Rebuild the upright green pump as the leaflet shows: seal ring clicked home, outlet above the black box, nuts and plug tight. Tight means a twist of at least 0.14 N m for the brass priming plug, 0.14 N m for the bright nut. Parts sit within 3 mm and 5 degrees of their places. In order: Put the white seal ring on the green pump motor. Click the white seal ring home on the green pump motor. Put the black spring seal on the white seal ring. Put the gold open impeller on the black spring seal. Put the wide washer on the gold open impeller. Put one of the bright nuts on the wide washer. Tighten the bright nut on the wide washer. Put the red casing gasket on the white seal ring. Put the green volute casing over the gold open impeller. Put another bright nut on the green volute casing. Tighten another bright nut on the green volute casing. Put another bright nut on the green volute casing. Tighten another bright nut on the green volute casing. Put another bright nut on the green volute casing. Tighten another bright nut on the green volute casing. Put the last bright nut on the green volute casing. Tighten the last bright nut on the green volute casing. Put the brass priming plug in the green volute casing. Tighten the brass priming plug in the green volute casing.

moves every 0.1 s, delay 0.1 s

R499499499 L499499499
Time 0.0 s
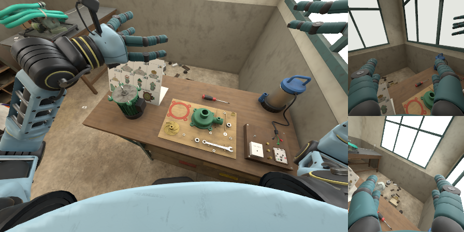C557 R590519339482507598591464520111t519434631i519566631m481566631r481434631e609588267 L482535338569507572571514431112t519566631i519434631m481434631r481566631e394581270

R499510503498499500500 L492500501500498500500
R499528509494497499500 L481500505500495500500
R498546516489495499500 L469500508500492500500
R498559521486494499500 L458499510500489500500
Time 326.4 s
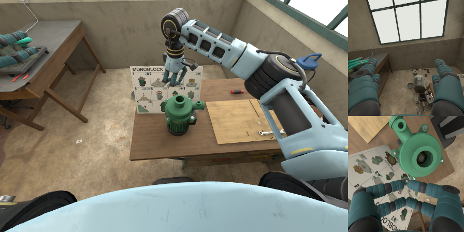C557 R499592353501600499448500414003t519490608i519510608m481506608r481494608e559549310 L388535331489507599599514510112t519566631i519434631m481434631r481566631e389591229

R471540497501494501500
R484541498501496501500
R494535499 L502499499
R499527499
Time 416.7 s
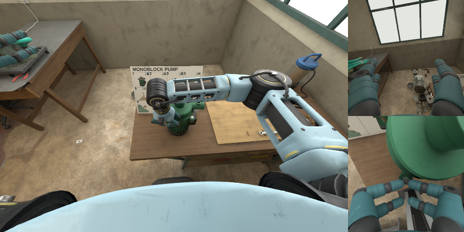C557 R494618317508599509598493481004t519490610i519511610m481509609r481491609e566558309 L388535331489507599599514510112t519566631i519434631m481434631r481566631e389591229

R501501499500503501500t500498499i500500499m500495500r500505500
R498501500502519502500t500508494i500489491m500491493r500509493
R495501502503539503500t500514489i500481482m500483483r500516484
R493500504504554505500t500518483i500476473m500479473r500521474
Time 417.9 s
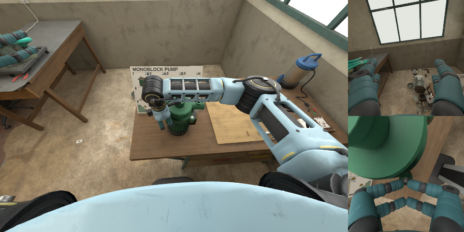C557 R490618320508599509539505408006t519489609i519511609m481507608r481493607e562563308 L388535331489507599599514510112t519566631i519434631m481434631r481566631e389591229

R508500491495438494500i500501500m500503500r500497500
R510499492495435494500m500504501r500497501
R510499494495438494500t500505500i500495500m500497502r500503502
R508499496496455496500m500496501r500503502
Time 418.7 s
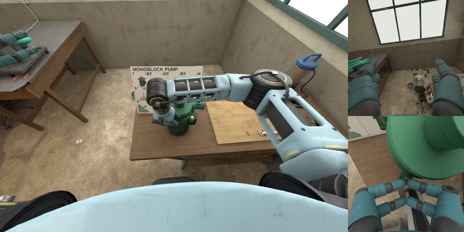C557 R494618317508599509598494480003t519491609i519510610m481506608r481493608e566558309 L388535331489507599599514510112t519566631i519434631m481434631r481566631e389591229

R495501501503539504500t500516484i500476473m500479476r500521476
R493501503504554505500m500481479r500520479
R493500505505562506500t500517484m500481480
R494500506506565506500t500517483
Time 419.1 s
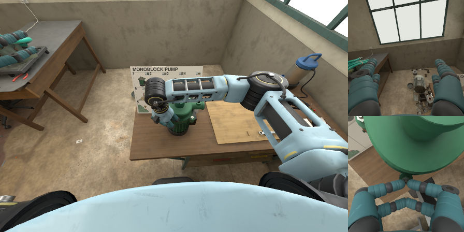C557 R492618318508599509578499437002t519491609i519510609m481504606r481495606e564560309 L388535331489507599599514510112t519566631i519434631m481434631r481566631e389591229

R495500507506563506500t500514488i500480481m500484485r500515485
R497500505504546505500t500505496i500492495m500494496r500506496
R500500502502524503500t500499500i500501500m500501500r500499500
R502500497500492500500t500497499i500504500m500503499r500497499
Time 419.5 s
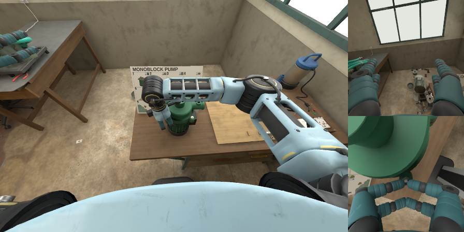C557 R490618320508599509535505407003t519490610i519510609m481505607r481495607e562562308 L388535331489507599599514510112t519566631i519434631m481434631r481566631e389591229

R504500494497465497500m500502499r500498499
R506500492496447495500t500498500i500502501
R508500492495438494500m500503501r500497501
R509499493495436494500m500504502r500497502
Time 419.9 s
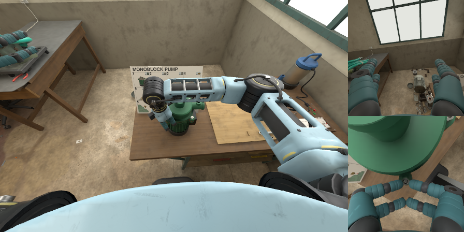C557 R491618318508599509565501424008t519488609i519513609m481508606r481492606e563561309 L388535331489507599599514510112t519566631i519434631m481434631r481566631e389591229

R510499494495438495500t500505500i500495500m500497503r500503503
R508499496496455496500i500494499m500497502r500503502
Rt500505500i500497500m500496501r500504501
R503501498499489499500t500503497i500495496m500496497r500504497
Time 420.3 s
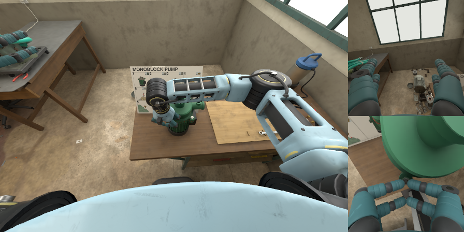C557 R494618317508599509597494475003t519490610i519510610m481507609r481493609e566558309 L388535331489507599599514510112t519566631i519434631m481434631r481566631e389591229

R501501499500499500500t500509491i500485486m500487488r500513488
R499501500501518502500t500514485i500478476m500481478r500519478
R495500501503539504500t500516484i500476473m500480476r500520476
R493500503504554505500t500517484m500480478r500520478
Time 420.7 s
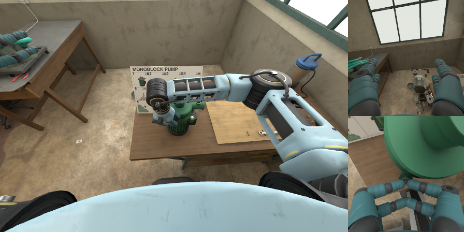C557 R493618317508599509596495471002t519491609i519510609m481505606r481495606e566558309 L388535331489507599599514510112t519566631i519434631m481434631r481566631e389591229

R493500505505562506500m500481479r500519479
R494500507506564506500
R495500507506562506500t500514488i500480481m500484485r500516485
R497500506504546505500t500505497i500492495m500494496r500506496
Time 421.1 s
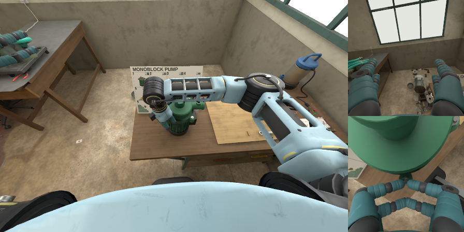C557 R491618319509599509551503414002t519490609i519509609m481505606r481496606e563562309 L388535331489507599599514510112t519566631i519434631m481434631r481566631e389591229

R499500503502524503500t500499500i500501500m500501500r500499500
R502500498500492500500t500497499i500504500m500503499r500497499
R504501494498465497500m500502499r500498499
R506500492496446495500t500498500
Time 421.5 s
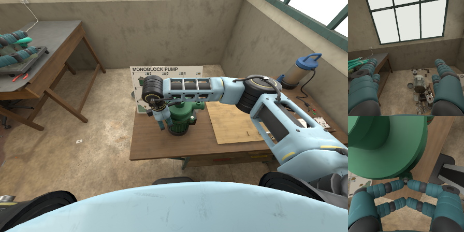C557 R491618319508599509545505411007t519488609i519512609m481508607r481493607e563562308 L388535331489507599599514510112t519566631i519434631m481434631r481566631e389591229

R508499491495438494500i500501500m500503501r500497501
R510499492495435494500m500503502r500496502
R510499493495438494500t500505500i500495500m500497502r500503502
R508499496496455496500m500497502r500503502
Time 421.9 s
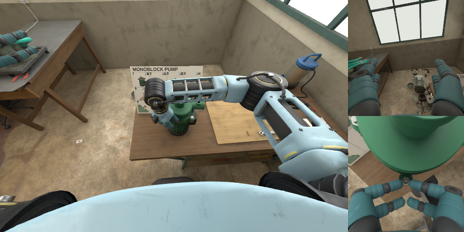C557 R493618317508599509591496459007t519488609i519512609m481509608r481490608e565559309 L388535331489507599599514510112t519566631i519434631m481434631r481566631e389591229

Rt500505500i500495500m500496501r500504501
Rt500501499i500499499m500501500r500499500
R502501499500499500500t500506494i500489491m500491492r500509492
R499501500502518502500t500512488i500481481m500483482r500517482
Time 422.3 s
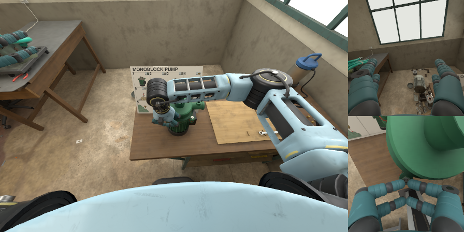C557 R494618317508599509598494480003t519491609i519510609m481506608r481493608e566558309 L388535331489507599599514510112t519566631i519434631m481434631r481566631e389591229

R496501501503535503500t500516484i500477473m500479476r500521476
R496500501503535503500m500480478r500520478
Rm500481479r500519479
R500500500i500477474
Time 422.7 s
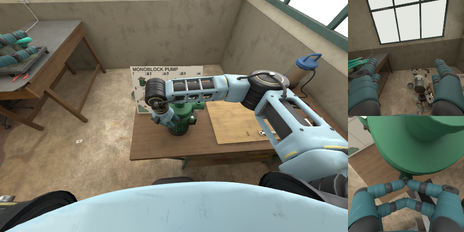C557 R493618317509599509587497450002t519491609i519510609m481504606r481495606e564559309 L388535331489507599599514510112t519566631i519434631m481434631r481566631e389591229

hold
hold
hold
R499500501502520502500
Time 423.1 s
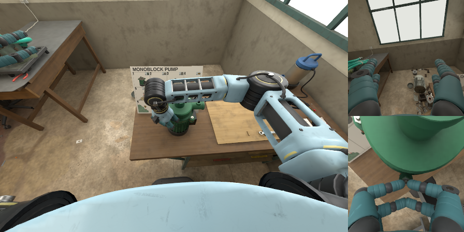C557 R492618317509599509585497448002t519491609i519510609m481504606r481495606e564559309 L388535331489507599599514510112t519566631i519434631m481434631r481566631e389591229

R496500503503540504500
R495500506505556506500
R496500507505559506500t500513488i500481481m500484485r500516485
R498499505504545505500t500505497i500492495m500494496r500506496
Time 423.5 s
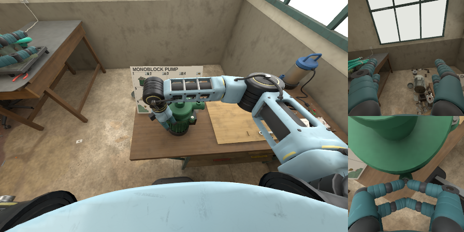C557 R491618319509599509551503414002t519490609i519509609m481504606r481495606e563561309 L388535331489507599599514510112t519566631i519434631m481434631r481566631e389591229

R500499502502523503500t500499500i500501500m500501500r500499500
R502500498500492500500t500497500i500503501m500503500r500497500
R504500494498465497500i500503500m500502499r500498499
R506500492496447495500t500498500i500502500m500502499r500498499
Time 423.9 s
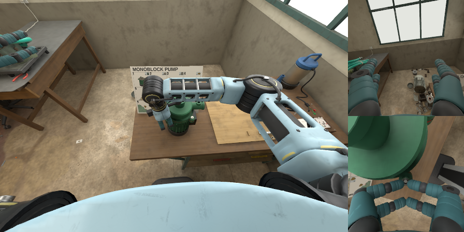C557 R491618320508599509539505408005t519489609i519511609m481507607r481493607e563562308 L388535331489507599599514510112t519566631i519434631m481434631r481566631e389591229

R508500491495438494500i500501500m500503501r500497501
R509500493495435494500m500504502r500497502
R510499494495438494500t500505500i500495500m500497502r500503502
R508499496496455496500m500497501
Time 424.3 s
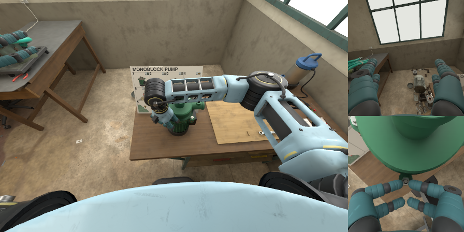C557 R493618317508599510591496459006t519488609i519511609m481510608r481490608e565559309 L388535331489507599599514510112t519566631i519434631m481434631r481566631e389591229

Rt500505500m500496501r500504501
Rt500501499i500499499m500501500r500499500
R501501499500499500500t500507494i500489490m500491492r500509492
R499501500501518502500t500512488i500481480m500483482r500517482
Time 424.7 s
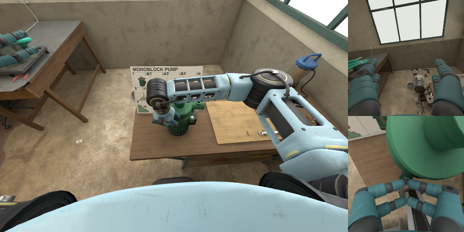C557 R494618317508599509598494480003t519491609i519510610m481507608r481494608e566558309 L388535331489507599599514510112t519566631i519434631m481434631r481566631e389591229

R495500501503539504500t500516484i500476473m500479476r500521476
R493500503504555505500m500481479r500519479
R493500505505562506500m500481480
R494500506505564506500
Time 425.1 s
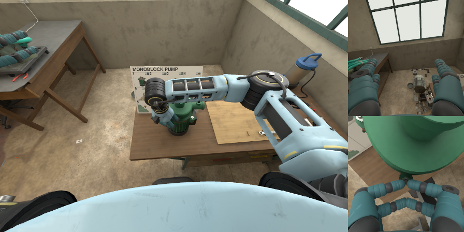C557 R492618318508599509577499436002t519491609i519510609m481505606r481496606e564560309 L388535331489507599599514510112t519566631i519434631m481434631r481566631e389591229

R495500507506562506500t500513488i500480481m500485485r500515485
R497500506504546505500t500505497i500492495m500494496r500506496
R500500503503524503500t500499500i500501500m500501500r500499500
R502500498500492500500t500497500i500504501m500503500r500497500
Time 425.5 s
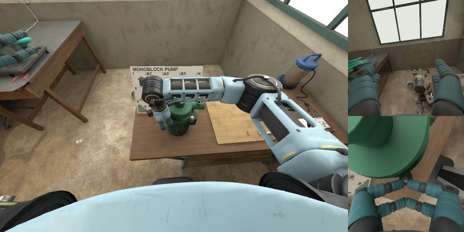C557 R490618320508599509533506406003t519490610i519509609m481506607r481494607e562562308 L388535331489507599599514510112t519566631i519434631m481434631r481566631e389591229

R504500494498465497500
R506500492496446495500t500498500i500503500
R508500491495438494500i500501500m500502500r500498500
R510500492495435494500m500503501r500497501
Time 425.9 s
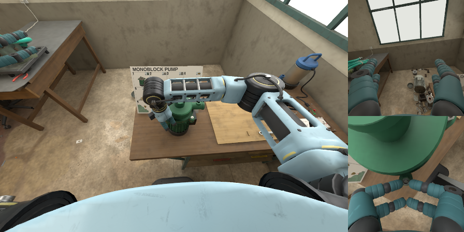C557 R492618318508599509571501430009t519488609i519513609m481508607r481492607e564560309 L388535331489507599599514510112t519566631i519434631m481434631r481566631e389591229

R510499494495438494500t500505500i500495500m500497503r500503503
R508499496496455496500m500497502r500503502
Rt500503500i500495500r500504501
Ri500499499m500500499r500500499
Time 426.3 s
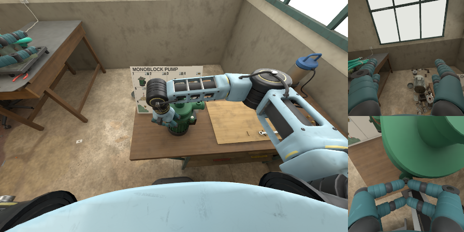C557 R494618317508599509597494477003t519491610i519510610m481507609r481493609e566558309 L388535331489507599599514510112t519566631i519434631m481434631r481566631e389591229

R502501499500499500500t500507494i500489491m500491492r500509492
R498501500501518502500t500513488i500481481m500482482r500517482
R495501502503539503500t500516484i500476473m500479476r500521476
R493500503504555505500m500480478r500520478
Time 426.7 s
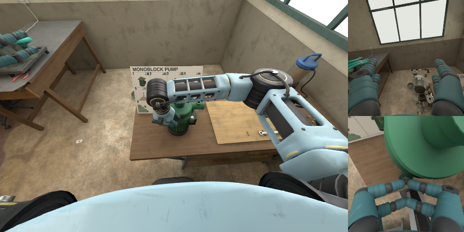C557 R493618317508599509596495472002t519491609i519510610m481505607r481495607e566558309 L388535331489507599599514510112t519566631i519434631m481434631r481566631e389591229

R493500505505563506500t500517484
R494500507505565506500m500481479e493513498
R496500507506562506500t500514488i500480481m500484485r500516485
R498500505504546505500t500505496i500492494m500494495r500506495
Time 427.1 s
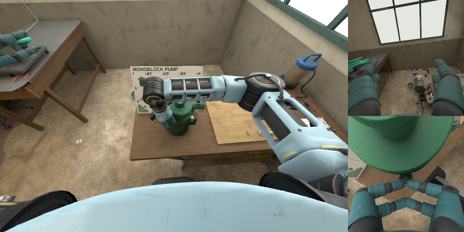C557 R491618319509599509551503414002t519491610i519510609m481505606r481496607e563561309 L388535331489507599599514510112t519566631i519434631m481434631r481566631e389591229

R500500502503523503500t500499500i500501500m500501500r500499500
R502500498500492500500t500497500i500504501m500503500r500497500
R504501494498465497500i500504500
R506500492496447495500
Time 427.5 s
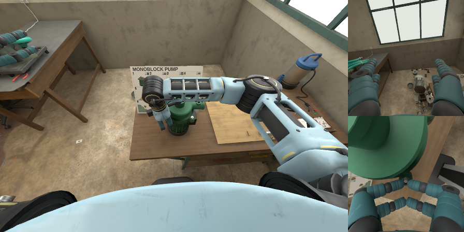C557 R491618319508599509545505411007t519488610i519512609m481508607r481493607e563562308 L388535331489507599599514510112t519566631i519434631m481434631r481566631e389590229

R508500491495438494500i500501500
R509499493495436494500t500499499
R510499494495438494500t500506499i500495500m500497502r500503502
R508499496496455496500t500505500
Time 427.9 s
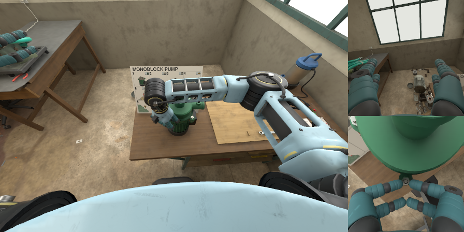C557 R493618317508599510591496459007t519488609i519512609m481508607r481493607e565559309 L388535331489507599599514510112t519566631i519434631m481434631r481566631e389590229

Rt500505500i500495500m500497502r500503502
Rt500501499i500499499m500500501r500501500
R502501499500499500500t500507494i500489491m500491492r500510491
R499501500501518502500t500512488i500481481m500482481r500518481
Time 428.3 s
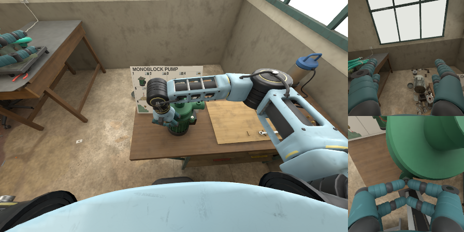C557 R494618317508599509598494480003t519491609i519510610m481506609r481494609e566558309 L388535331489507599599514510112t519566631i519434631m481434631r481566631e389590229

R495501501503539504500t500516484i500476473m500478474r500522474
R493500503504555505500m500479476r500520476
R493500505505562506500t500517484r500520477
R494500506505565506500
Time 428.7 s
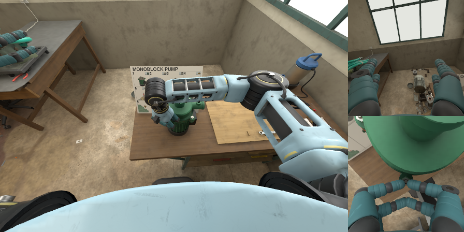C557 R492618318508599509577499437002t519491609i519510609m481505607r481496607e564560309 L388535331489507599599514510112t519566631i519434631m481434631r481566631e389590229

R495500507506562506500t500514488i500480481m500483484r500516484
R497500505504546505500t500505496i500492495m500494495r500506495
Rt500499500i500501500m500501500r500499500
Rt500497500i500504501m500503500r500497500
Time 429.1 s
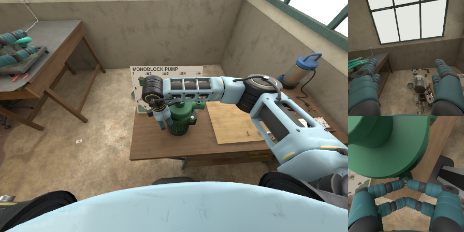C557 R490618320508599509533506406003t519490610i519509609m481506608r481495608e562562308 L388535331489507599599514510112t519566631i519434631m481434631r481566631e389590229

Ri500504500
Rt500497500
Rt500500499i500501500m500503500r500497500
Ri500499500r500496500
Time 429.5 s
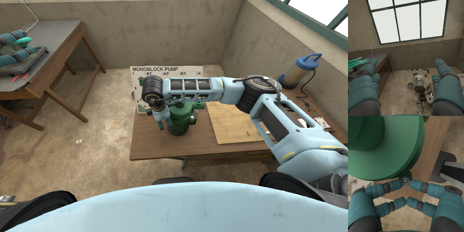C557 R490618320508599509530506405009t519487609i519513609m481508608r481492608e562562308 L388535331489507599599514510112t519566631i519434631m481434631r481566631e389590229

Rt500501500i500499500m500503501r500496501
R502499499500497499500m500502501
R503500496499480498500
R504500494497461496500
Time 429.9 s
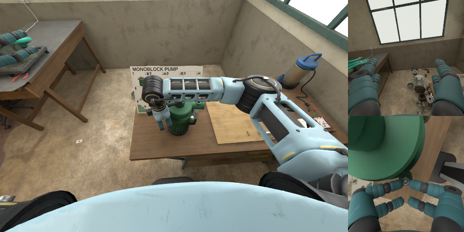C557 R490618320508599509535506406007t519488609i519512609m481511609r481488608e562562308 L388535331489507599599514510112t519566631i519434631m481434631r481566631e389590229

R506500492496446495500
R508499492495439494500m500501500
R510499492495436494500
R510499493495438494500t500505500i500495500m500495500r500504501
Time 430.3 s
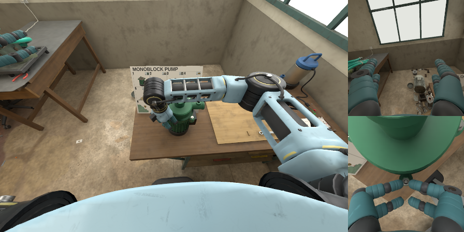C557 R492618318508599509577499436007t519488609i519512609m481512609r481488609e564560309 L388535331489507599599514510112t519566631i519434631m481434631r481566631e389590229

R508499496496455496500m500495500
Rt500503500i500495500m500495500r500505500
R503500498498489499500t500499499i500500499m500495500r500505500
R502501499500499500500t500504497i500493495m500496497r500505496
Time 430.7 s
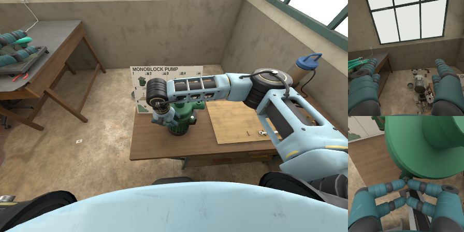C557 R494618317508599509598494479003t519491610i519510610m481507609r481493609e566558309 L388535331489507599599514510112t519566631i519434631m481434631r481566631e389591229

R498501500501518502500t500511491i500484486m500487488r500513487
R495501502503539504500t500516485i500478476m500481477r500520477
R493501503504554505500t500517483i500476473m500480476r500520476
R493500505505562506500m500481479r500519479
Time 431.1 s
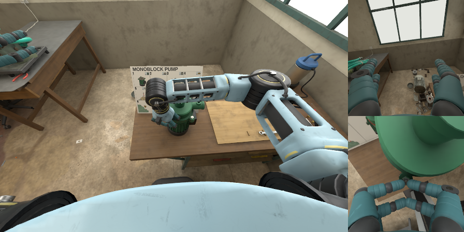C557 R493618318508599509587497451002t519491609i519509609m481504606r481495606e564559309 L388535331489507599599514510112t519566631i519434631m481434631r481566631e389590229

R494500507506564506500
R495500507506562506500t500514488i500480482m500485486r500515486
R498500506504546505500t500505496i500492495m500494496r500506496
R500500503502524503500t500499500i500501500m500501500r500499500
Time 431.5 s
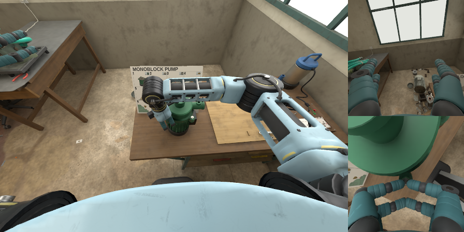C557 R491618319509599509544504410002t519490610i519509609m481504606r481495606e563561309 L388535331489507599599514510112t519566631i519434631m481434631r481566631e389590229

R502500498500492500500t500497499i500504500m500503499r500497499
R504500494498465497500m500502499r500498499
R506500492496446495500t500498500
R508500491495438494500i500501500m500503501r500497501
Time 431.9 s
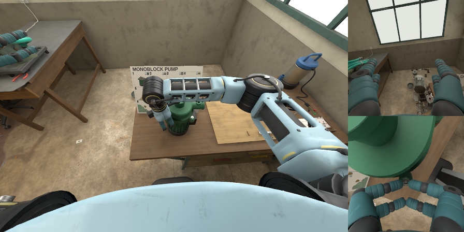C557 R491618319508599509558503419008t519487609i519512609m481507606r481492607e563561309 L388535331489507599599514510112t519566631i519434631m481434631r481566631e389590229

R509500492494436494500m500504502r500497502
R510499494495438494500t500505500i500495500m500497502r500503502
R508499496496455496500m500497502r500503502
Rt500505500i500495500m500496501r500504501
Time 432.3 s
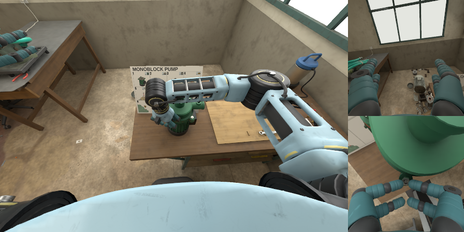C557 R494618317508599509596495471003t519490609i519510609m481507608r481492609e565558309 L388535331489507599599514510112t519566631i519434631m481434631r481566631e389590229

R503500498499489499500t500500499i500499499m500501500r500499500
R502501499500499500500t500506494i500489491m500491492r500509492
R498501500501519502500t500512488i500481481m500483482r500517482
R495500502503539504500t500516484i500477473m500479476r500521475
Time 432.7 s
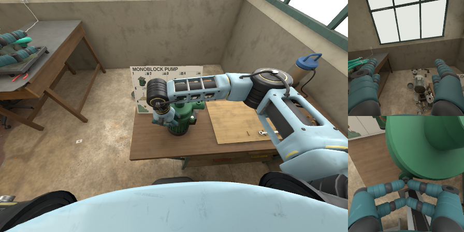C557 R494618317508599509597494476003t519490608i519510609m481505607r481495607e566558309 L388535331489507599599514510112t519566631i519434631m481434631r481566631e389590229

R493500503504554505500i500477474m500481479r500520478
R493500505505562506500m500481480r500519479
R494500507506564506500
R495499508506562506500t500513489i500481482m500485486r500515486
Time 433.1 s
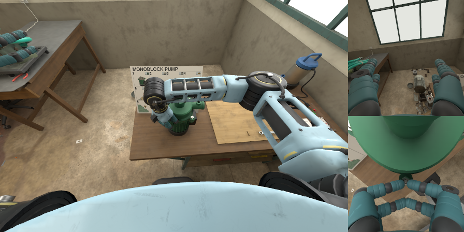C557 R491618318509599509565501424003t519490609i519509609m481504606r481495606e563560309 L388535331489507599599514510112t519566631i519434631m481434631r481566631e389590229

R498499506504546505500t500505497i500493495m500494496r500506496
R500499503502523503500t500499500i500501500m500501500r500499500
R502500498500491500500t500497499i500503500m500502499r500498499
R504500494498465497500m500502499
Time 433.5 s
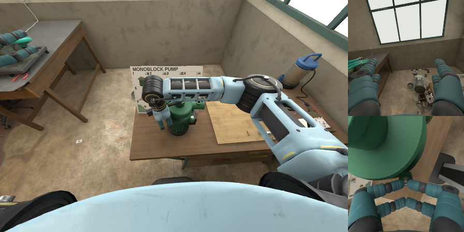C557 R491618320508599509535505407004t519489609i519510608m481506607r481493607e563562308 L388535331489507599599514510112t519566631i519434631m481434631r481566631e389590229

R506500491496447495500t500499500
R507500491495439494500m500503501r500497501
R509500492495436494500m500504502r500496502
R510499494495438494500t500504501i500495501m500498503r500503503
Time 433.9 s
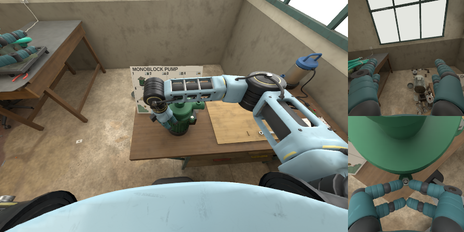C557 R492618318508599509582498443007t519488609i519512609m481509607r481491607e564559309 L388535331489507599599514510112t519566631i519434631m481434631r481566631e389590229

R508499496496455496500t500505500r500503502
Rt500505500i500495500r500504501
R503500499499489499500t500501499i500499499m500500499r500500499
R502501499500499500500t500507494i500489490m500491492r500509492
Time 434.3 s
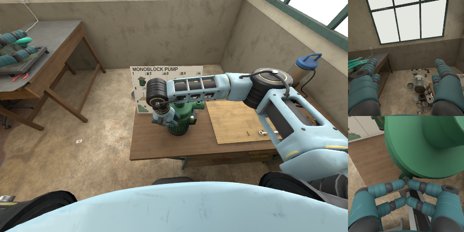C557 R494618317508599509597494478003t519491610i519510610m481507610r481493609e566557309 L388535331489507599599514510112t519566631i519434631m481434631r481566631e389591229

R499501500501518502500t500512488i500481480m500483482r500517482
R495501502503539504500t500516484i500476473m500479476r500521476
R493500504504554505500m500480478r500520478
R493500505505562506500m500481479
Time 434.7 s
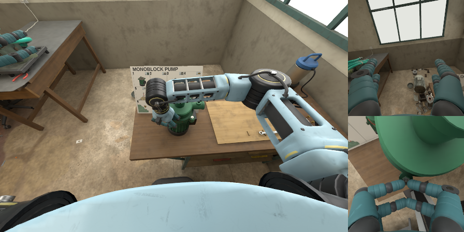C557 R493618317508599509591496458002t519491609i519510609m481505606r481496606e565558309 L388535331489507599599514510112t519566631i519434631m481434631r481566631e389590229

R494500507505564506500r500519479
R496500507505562506500t500513488i500480481m500484485r500516485
R498500506504546505500t500505497i500492495m500494496r500506496
R500500503503527503500t500499500i500501500m500501500r500499500
